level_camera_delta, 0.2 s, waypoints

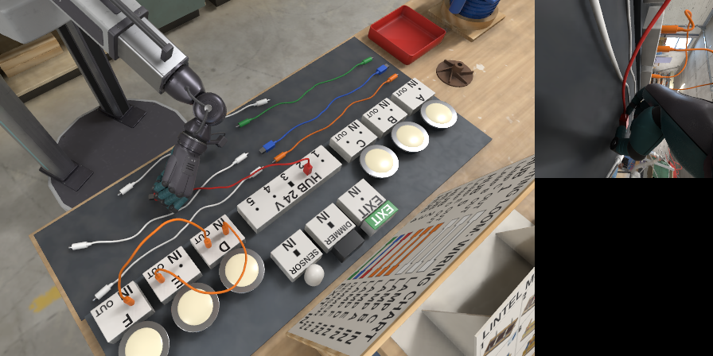R -235 767 379, -77 62 -17, 22 0 -98, 8, tips 17 28 104, 18 67 105, 6 37 87, -8 32 78, -18 33 71. Base. Camera 769, 1 87 49, 100 -1 0

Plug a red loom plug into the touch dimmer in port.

R500500500500500500492t500505500i501493499m500500500r500500500l501500500 B500499500
